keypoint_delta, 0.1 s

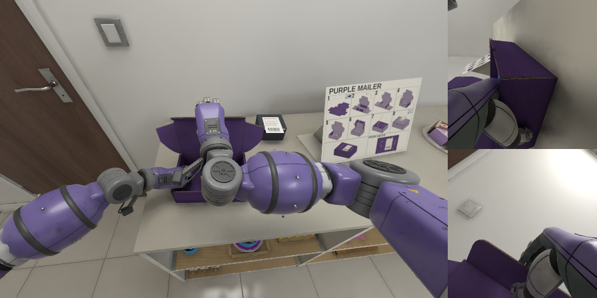R -52 263 375, -12 53 84, -8 -85 53, 26, tips 15 26 124, 20 67 125, 6 65 125, -13 65 122. L -158 491 345, 0 67 74, -100 -3 2, 5, tips 16 -35 124, 21 -54 125, 4 -54 125, -13 -53 120. Base. Head 0 46. Camera 523, 0 72 70, 100 0 0

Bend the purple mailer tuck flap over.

R500500500500504498500497503t500500500i500501500m499503500r501504500 L500500500505500500496499500t500486496i499508497m500503499r501504498 E500500
